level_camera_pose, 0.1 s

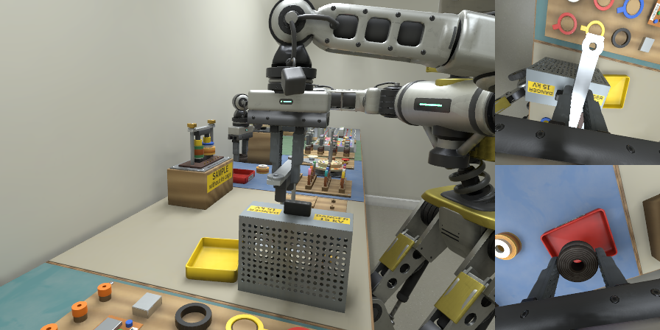R -22 248 1230, 0 100 0, -48 0 -88, 53. L 60 119 473, 0 100 0, -95 0 31, 17. Base. Camera 335, 0 22 98, 100 -2 0
R494562558500600500452500412053 L515530368500600500405500531017 B500500500

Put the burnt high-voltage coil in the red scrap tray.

R494564557500600500452500412043 L515530368500600500405500531000
